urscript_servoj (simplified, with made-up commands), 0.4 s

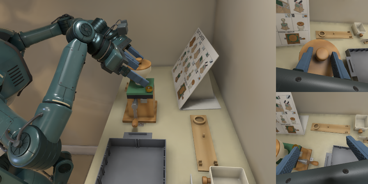R joints 73 58 -41 115 -121 96 47, 524 -305 314, 71 -5 -70, -9 -100 -1, 110. L joints 97 14 -86 85 -115 53 40, 591 -96 265, 60 -50 -62, -65 -76 -1, 42. Torso joints 409. Base. Camera 345 -886 618, 24 82 -52, 94 -33 -8
right: servoj([1.2725, 1.0152, -0.7150, 2.0149, -2.1181, 1.6746, 0.8148])
right: rq_move(1)
left: servoj([1.6916, 0.2443, -1.5068, 1.4849, -2.0006, 0.9314, 0.7008])
left: rq_move(157)
set_torso([0.409])
set_base([0.000, 0.000, 0.0000])

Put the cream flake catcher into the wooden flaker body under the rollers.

right: servoj([1.1878, 1.0783, -0.7194, 1.9848, -2.1539, 1.5849, 0.8011])
right: rq_move(123)
left: servoj([1.7454, 0.3016, -1.4681, 1.5703, -1.9522, 0.9966, 0.7093])
set_base([0.000, 0.000, 0.0001])
